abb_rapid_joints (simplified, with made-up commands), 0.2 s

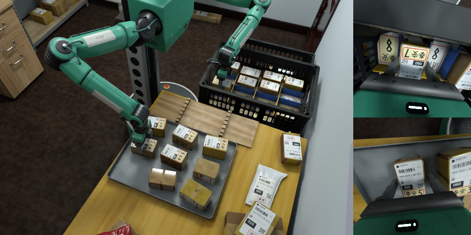R joints 41 113 -74 120 -89 55 -3, 291 -599 815, 0 0 -100, -21 98 0, 83. L joints 82 19 -110 113 74 -73 -75, 422 9 742, -1 0 -100, -12 99 0, 67. Torso joints 566. Base. Camera 771 -1138 1916, -30 53 -79, 87 49 0
T_ROB_R: MoveAbsJ [40.7,113.0,-73.5,119.6,-89.0,55.3,-2.9], v10, fine, tool0;
T_ROB_R: g_MoveTo 83.1;
T_ROB_L: MoveAbsJ [82.2,18.8,-109.8,112.9,74.1,-72.6,-75.4], v10, fine, tool0;
T_ROB_L: g_MoveTo 67.1;
Set_torso [565.9];
Set_base [0.0,0.0,0.0];

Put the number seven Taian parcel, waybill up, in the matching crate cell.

T_ROB_R: MoveAbsJ [40.6,113.0,-73.6,119.7,-88.9,55.2,-2.9], v10, fine, tool0;
T_ROB_R: g_MoveTo 79.1;
T_ROB_L: MoveAbsJ [82.1,19.0,-109.8,113.1,73.8,-72.4,-74.9], v10, fine, tool0;
T_ROB_L: g_MoveTo 82.1;
Set_base [-0.1,0.0,0.0];
